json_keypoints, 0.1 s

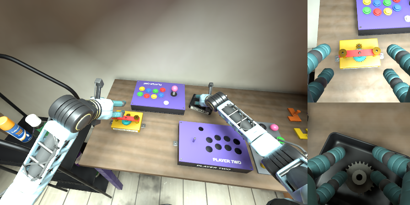R 636 -357 42, 66 -14 -74, -21 -98 -1, 32, tips 19 -24 131, 19 24 131, -19 24 131, -19 -24 131. L 486 106 248, 65 -21 -73, -30 -95 0, 69, tips 18 43 131, 19 -43 131, -19 -43 131, -19 43 131. Base. Head -7 50. Camera 130 -10 681, 63 -8 -77, -12 -99 0
{"right": {"points": [557.3, -340.3, 130.7, 641.9, -330.9, 42.2, 630.7, -382.1, 41.5], "thumb": [18.6, -24.2, 131.2], "index": [18.6, 24.4, 130.9], "middle": [-18.6, 24.0, 130.8], "ring": [-18.6, -23.8, 131.2]}, "left": {"points": [407.9, 131.4, 335.5, 472.9, 64.0, 248.2, 500.0, 148.7, 248.4], "thumb": [18.5, 42.6, 131.2], "index": [18.6, -42.5, 130.9], "middle": [-18.6, -42.8, 131.3], "ring": [-18.6, 42.6, 131.2]}, "base": [0.0, 0.0, 0.000], "head": [-0.120, 0.879]}

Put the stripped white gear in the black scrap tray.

{"right": {"points": [557.4, -340.6, 140.2, 644.4, -320.2, 51.8, 628.3, -393.6, 50.9], "thumb": [18.6, -36.7, 131.2], "index": [18.6, 36.9, 130.9], "middle": [-18.6, 36.4, 130.7], "ring": [-18.6, -36.7, 131.1]}, "left": {"points": [407.8, 131.2, 335.5, 472.8, 63.6, 248.3, 500.0, 148.7, 248.4], "thumb": [18.5, 42.8, 131.2], "index": [18.6, -42.8, 130.9], "middle": [-18.6, -42.3, 131.0], "ring": [-18.6, 42.4, 131.0]}, "base": [0.0, -0.2, 0.000]}
